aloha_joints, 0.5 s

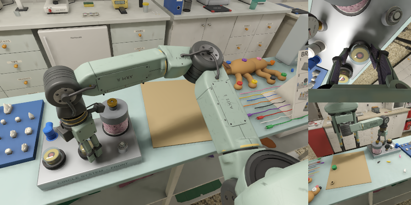R joints 7 112 -83 108 -67 90 157, 515 351 77, 0 0 -100, -82 -58 0, 59. Torso joints 615. Base. Camera 192 255 558, 68 -24 -69, -28 -96 5
[0.130, 1.948, -1.443, 1.892, -1.172, 1.565, 2.739, 0.49, 0.615, 0.000, 0.000, 0.000]

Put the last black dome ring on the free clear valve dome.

[0.131, 1.947, -1.443, 1.892, -1.172, 1.565, 2.739, 0.62, 0.615, 0.000, 0.000, 0.000]
